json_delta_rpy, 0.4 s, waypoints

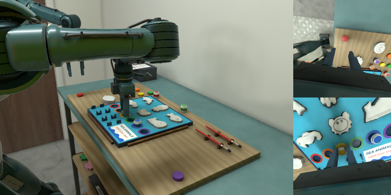R 419 -44 47, 0 0 -100, -26 -96 0, 25. L 356 249 135, 0 0 -100, 98 -21 0, 41. Base. Camera 3 -742 431, 55 75 -38, 81 -59 1

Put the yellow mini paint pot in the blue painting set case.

{"right": {"position": {"x": 0.0, "y": 0.0, "z": -0.1}, "rotation": {"roll": 0.1, "pitch": 0.0, "yaw": 0.0}, "grip": 0.36}, "left": {"position": {"x": 0.0, "y": 0.2, "z": 0.1}}, "base": {"forward": -0.2, "left": 0.0, "turn_left": 0.0}}
